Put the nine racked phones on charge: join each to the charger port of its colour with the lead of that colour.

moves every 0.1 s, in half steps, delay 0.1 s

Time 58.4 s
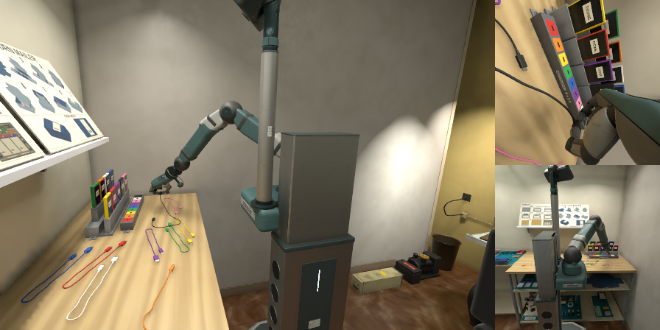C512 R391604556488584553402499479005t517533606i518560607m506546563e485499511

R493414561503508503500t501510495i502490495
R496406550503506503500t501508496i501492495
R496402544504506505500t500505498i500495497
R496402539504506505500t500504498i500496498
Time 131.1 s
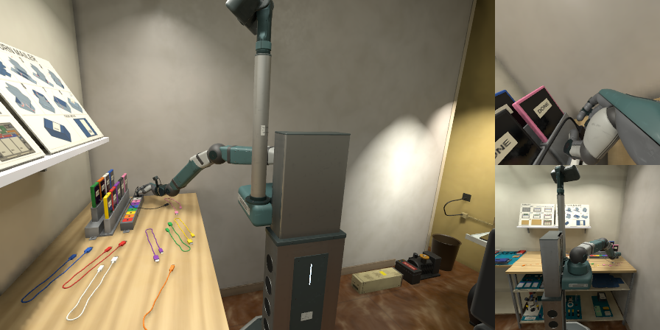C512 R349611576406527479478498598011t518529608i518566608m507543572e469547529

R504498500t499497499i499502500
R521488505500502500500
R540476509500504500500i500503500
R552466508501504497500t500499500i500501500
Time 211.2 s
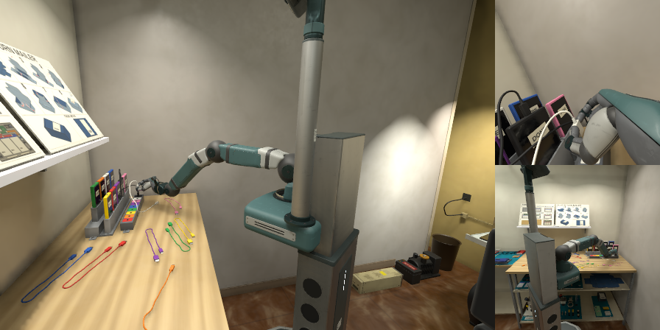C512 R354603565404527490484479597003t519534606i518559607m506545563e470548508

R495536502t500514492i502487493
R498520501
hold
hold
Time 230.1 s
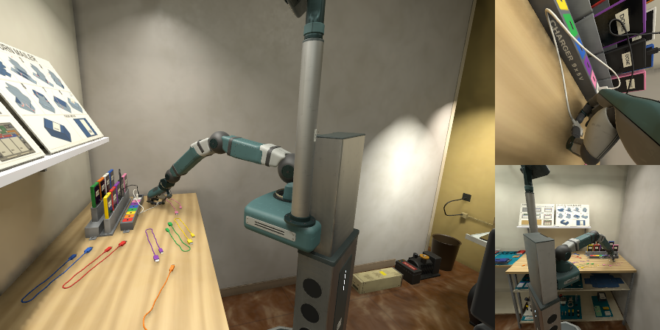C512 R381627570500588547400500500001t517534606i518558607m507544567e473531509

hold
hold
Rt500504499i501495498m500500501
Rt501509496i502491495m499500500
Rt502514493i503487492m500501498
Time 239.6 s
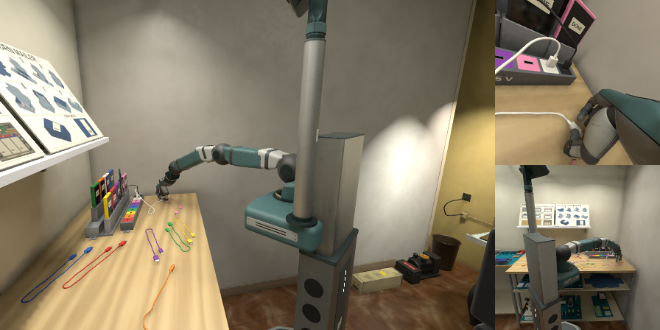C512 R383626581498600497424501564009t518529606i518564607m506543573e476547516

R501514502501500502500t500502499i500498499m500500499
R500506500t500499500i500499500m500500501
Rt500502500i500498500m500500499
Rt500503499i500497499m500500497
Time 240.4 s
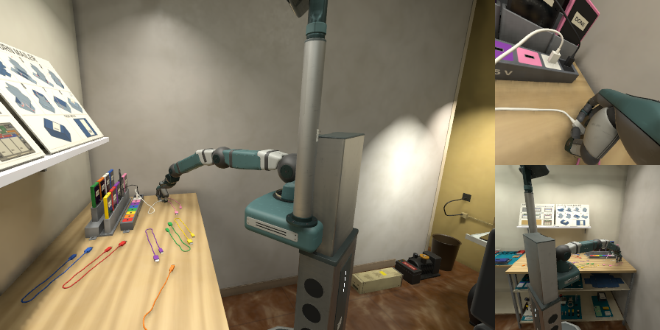C512 R383628582497600497424500564004t518533605i518560606m506544570e476549516

Rm500500497
Rt500502500i500498500m500500497
Ri500497500m500500497
R502502499t500502500m500500497
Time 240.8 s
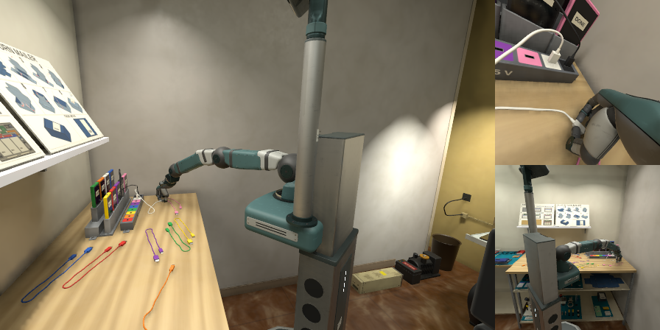C512 R383628581497600497424499564002t517534605i518559606m506544566e476549516

R502500499m500501498
Rt501503499
R500500500i501497499m500501499
hold
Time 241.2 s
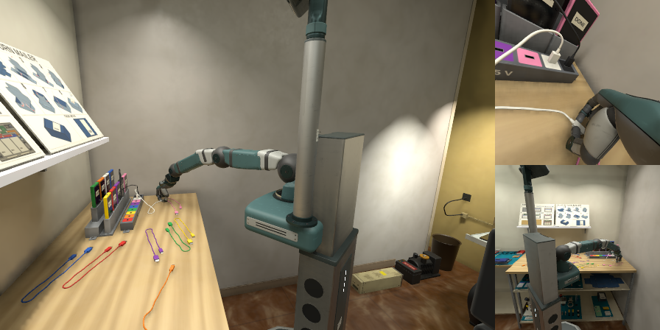C512 R383628581497600497424500564002t518535605i518558607m506544563e476548516

hold
Rt500504499
Ri500497499
hold
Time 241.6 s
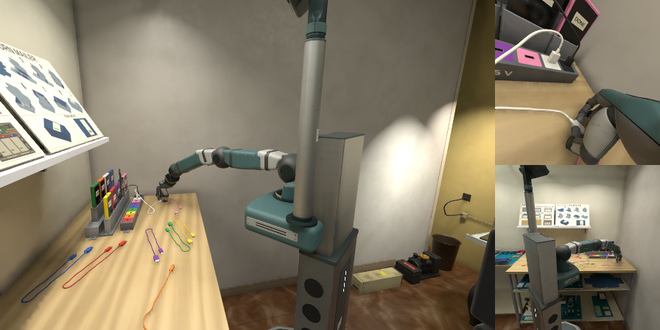C512 R383628581497600497424500564002t518535606i519558607m506545563e476548516

hold
R505490502
R509480507500502500500
R519482514500504500500
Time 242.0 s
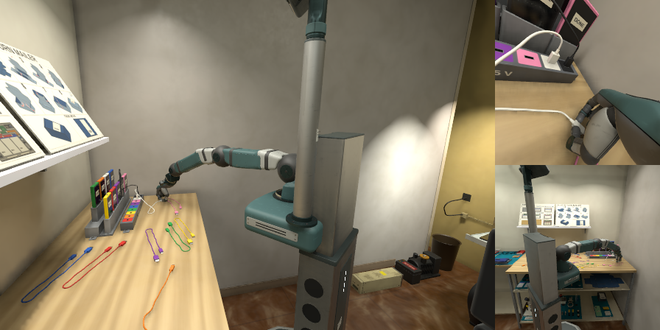C512 R384626582497600497424500565002t517535606i518558607m506545563e476545517

R528494521500504500500
R534498525500506500500
R533500523500506500500
R525504518500504500500
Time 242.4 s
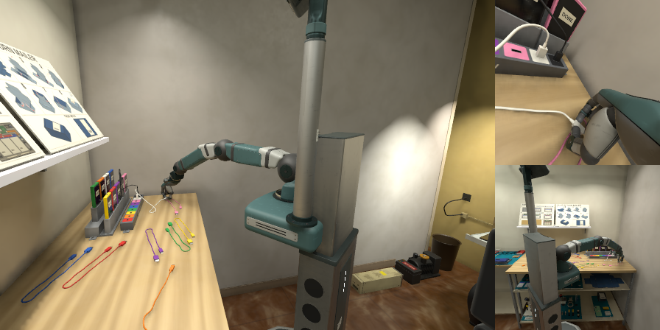C512 R389625586497600497426500568002t517535606i518558607m506545563e478541518

R515510511
R509508505
hold
hold
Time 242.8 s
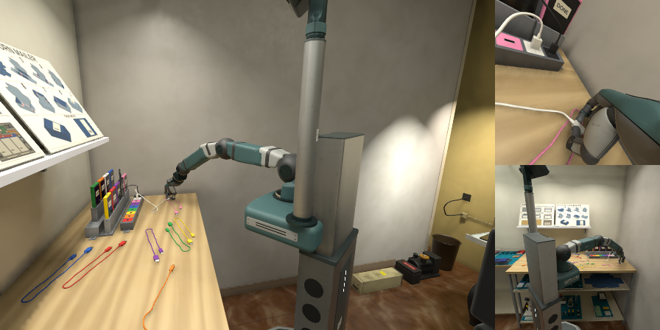C512 R392626588497600498427500568002t517535606i518558607m506545563e479539520

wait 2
R498502501t501503499
R497504499t500502499i500497499m500500502
R498506496i500498500m500500503
Rt500501500m500499504
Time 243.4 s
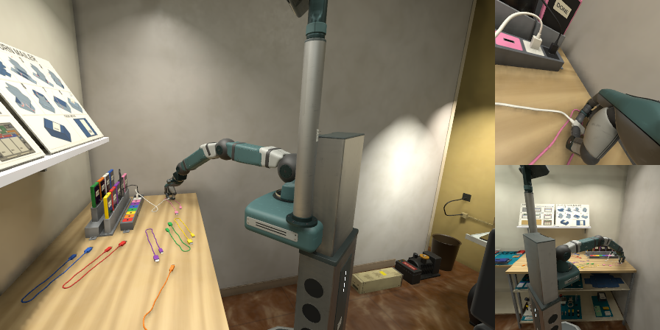C512 R392627588497600498427500568002t518535606i518558607m506545564e479540520

R500504500m500499503
R500506500m500499503
R500506500i500499499m500500503
R500506500
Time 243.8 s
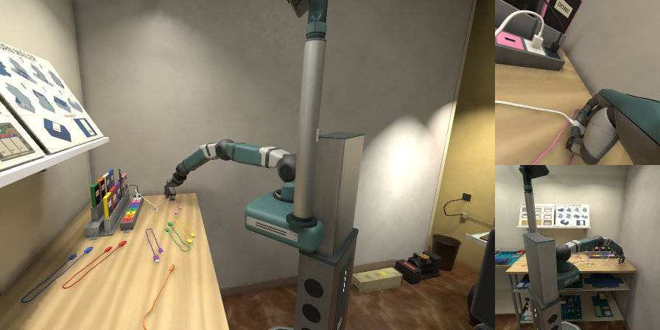C512 R392627588497600498427500568001t517534606i518558608m506544567e479540520

Rm500500502
R500506500i500499500
Rt501501500m500500501
Rm500500501
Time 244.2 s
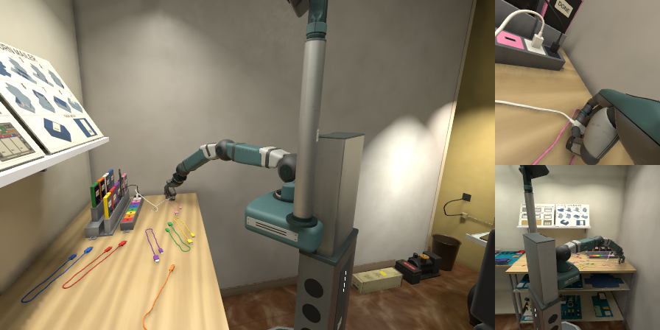C512 R392628588497600498427500568001t518534606i518558607m507543570e479541520

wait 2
R500504500508486492500
R500504500514472486500
R500504500518468486500
R499504498519468488500
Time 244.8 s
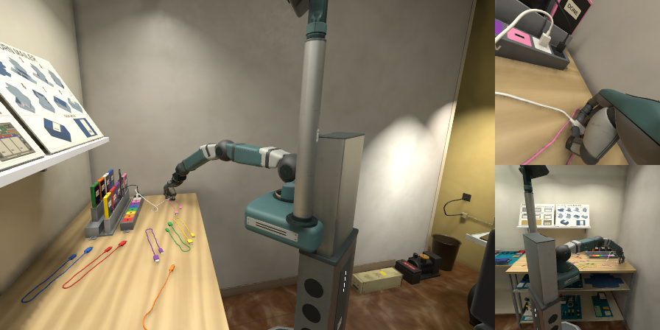C512 R392627588503600504419500559002t518534606i518558607m507543570e478541519

R499504498519470488500
R499504498515474489500
R499504498510484494500
hold
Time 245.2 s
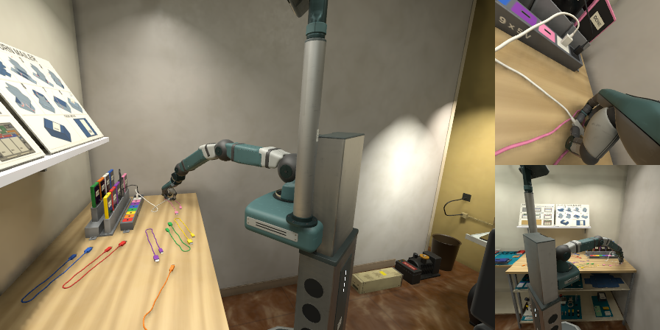C512 R392627589509598518409500542002t518534606i518558607m507543570e478540519

hold
Rt499502499i500498499m500500501
Rt500506497i501494497m500501500
Rt500511494i502489495m500500498
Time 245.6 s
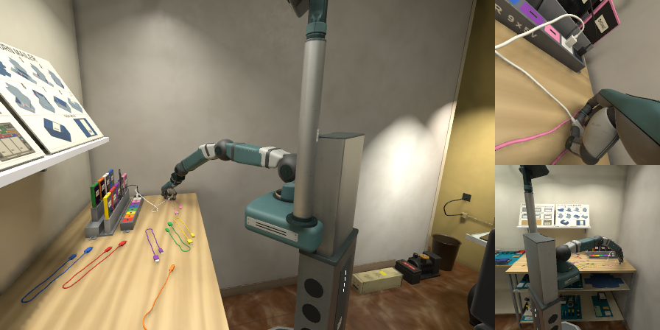C512 R392627589508598519409500541001t518534606i518558607m507543571e478540519

Rt501514493i502487493m500500497
Rm500500497
Rm500500497
Ri495490495m500500497
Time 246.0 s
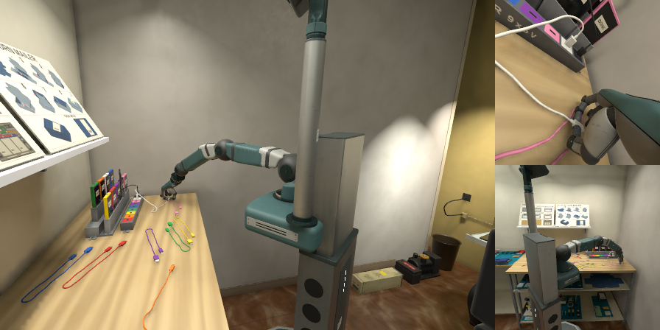C512 R392627589508598519409500541000t516537605i526556606m507544568e478540519

Ri494491495m500500497
Rt504510496i494492496m500500497
R502506504t504507497i497491495m500501498
R503502503t503506498i499493496m500501498
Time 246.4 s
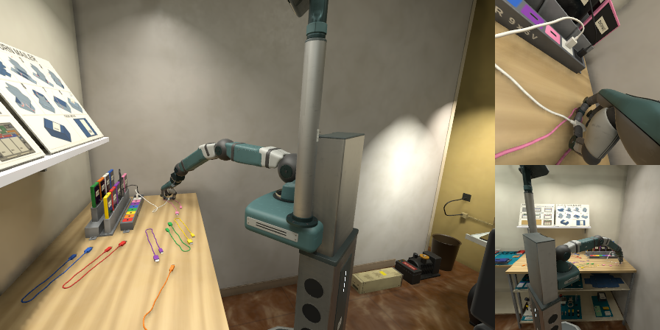C512 R392627588508598519409500541000t516537605i519558608m507544564e478540518

Rt502505499i501494497
Rt501504499i501495498
Rt501503499i501496498
hold
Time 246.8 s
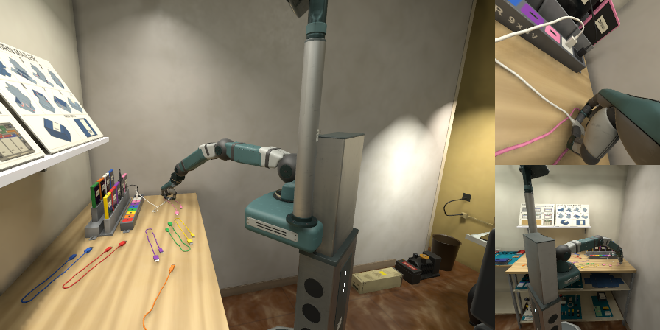C512 R392627588509598519409500541001t517536606i518558608m507545563e478540519

Ri501497498m500500501
Rt501503499i500497499m500500502
Rm500500503
hold
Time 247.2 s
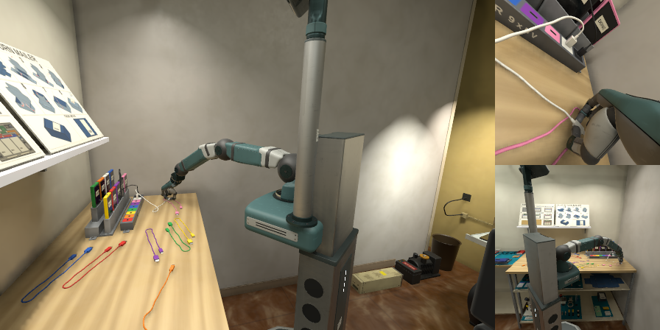C512 R392627589509598519409500541001t517535606i518558608m507545564e478540519

Rt501504498m500499502
R500500500t501507496i501493497
R500496500t501511494i502490495
R500488500t501511494m500501498
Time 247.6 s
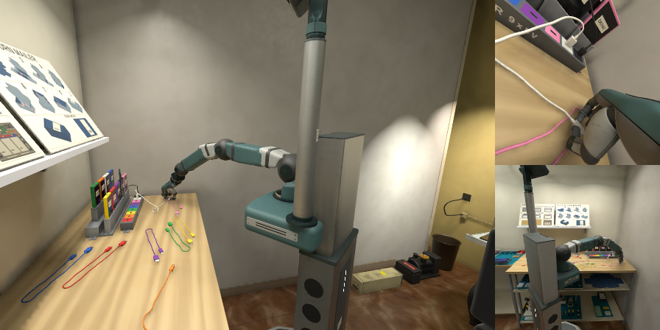C512 R392627588509598519409500541000t517536606i518558608m507544566e478540519

R500478500
R498470501
R498470501m500500498
R500478500
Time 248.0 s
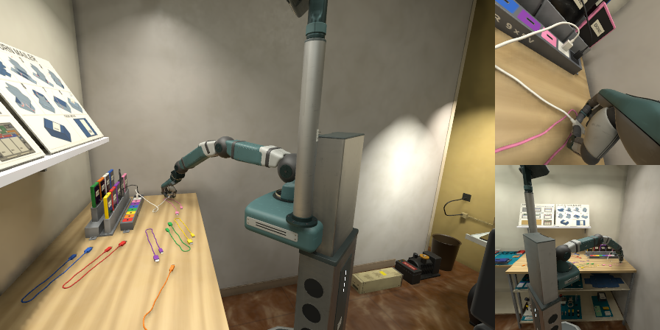C512 R392623588509598519409500541000t517536605i519558608m507545564e478537518

R500486500
hold
R500498500
hold
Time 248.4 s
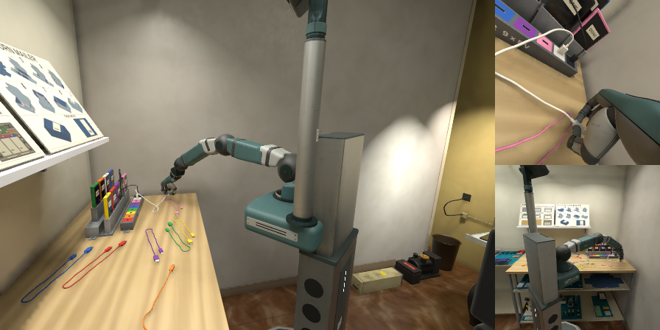C512 R392620588509598519409500541000t517536605i519558608m507545563e479535518

hold
R500472500
R498442496499504503500t502509496
R489428479495512515500
R477434460492522527500
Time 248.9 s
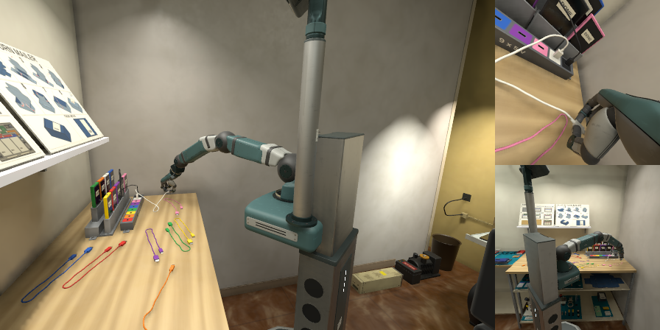C512 R392614588508598519409500541000t517536605i519558608m507545563e479530517

R469440448488528538500t501508496i502491495
R468444440484530544500
R469448437480530545500
R469450437478526546500
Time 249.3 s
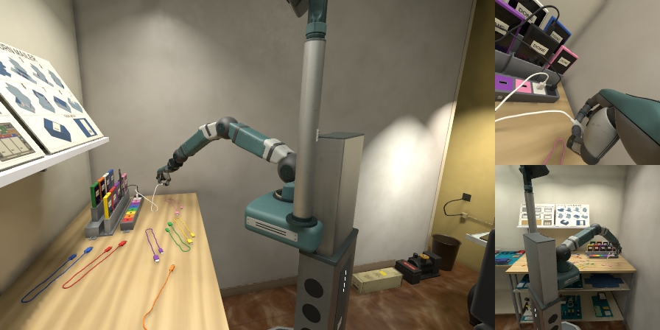C512 R384599576481598510424479561000t517536605i520558608m507545563e481511509

R466452439478524546500
R463452442476522547500
R457454444472520547500
R452456447472516547500
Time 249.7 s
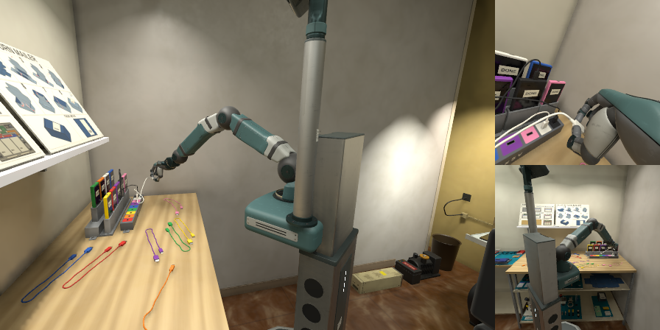C512 R375588563449586500446469578000t517536605i520558608m507545563e482504503

R445454447470514547500
R440454449468512548500
R435456454467508546500
R429458454465506545500
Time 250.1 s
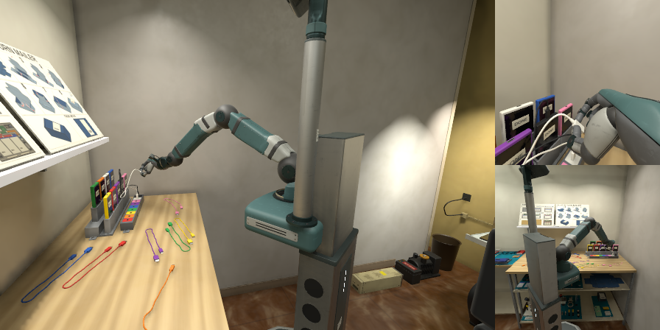C512 R364578553425566490463471588000t517536605i520558608m507545563e480504500

R426460453465504545500
R426460453465500545500
R428462452464498543500
R434468456464496539500
